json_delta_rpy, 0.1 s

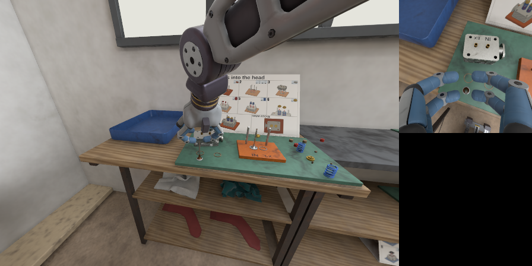R 686 279 85, 53 19 -82, 34 -94 1, 20, tips 18 -18 131, 18 18 131, -18 18 130, -18 -18 130. Base. Camera 314 207 261, 90 17 -40, 18 -98 0

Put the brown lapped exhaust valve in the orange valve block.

{}
